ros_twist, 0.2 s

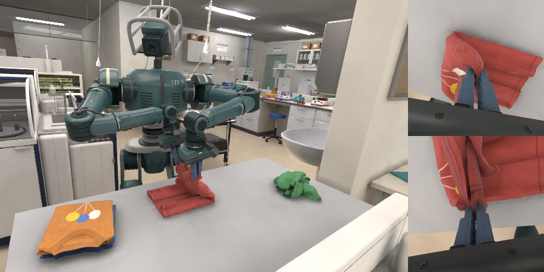R 297 41 931, 8 21 -97, 23 -95 -19, 4. L 440 70 931, -17 13 -98, 21 -96 -17, 7. Base. Camera 1141 -193 1292, -89 36 -27, 36 93 6

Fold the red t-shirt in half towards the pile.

right_twist: {linear: {x: 0.012, y: -0.077, z: -0.052}, angular: {x: 0.26, y: 0.04, z: -0.02}}
right_gripper: {position: 0.000}
left_twist: {linear: {x: 0.014, y: -0.068, z: -0.052}, angular: {x: 0.26, y: 0.06, z: -0.02}}
left_gripper: {position: 0.007}
cmd_vel: {linear: {x: 0.000, y: 0.000}, angular: {z: 0.00}}
